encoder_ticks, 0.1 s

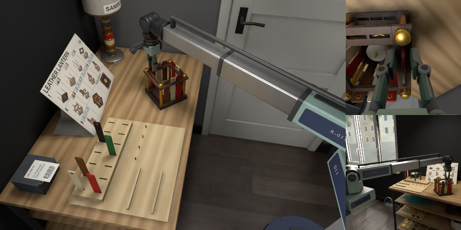R joints 32 92 262 262 0 -92 -75, 882 -525 156, 0 0 -100, 68 -73 0, 22. Torso joints 626. Base. Camera 604 458 917, 12 -66 -74, -98 -19 1
2415,3090,262,262,2050,1005,1193,22,626,0,0,2048

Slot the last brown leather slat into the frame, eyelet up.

2415,3095,262,262,2050,1000,1193,22,626,0,0,2048
